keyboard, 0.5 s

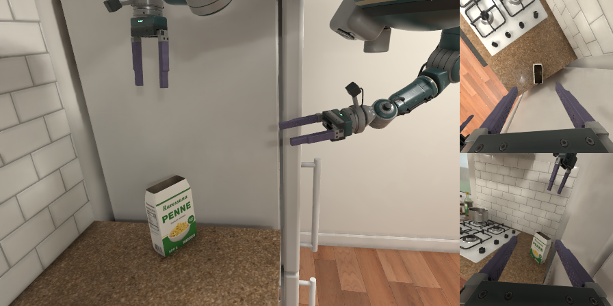R 126 232 692, -99 10 -12, -13 -13 98, 80. L -190 93 715, -10 99 -10, -79 -1 62, 80. Camera 555, -3 37 93, 100 7 0

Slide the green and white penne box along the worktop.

R> a5 f1 s1 k5 e1 L> a4 r4 k1 e3 l1
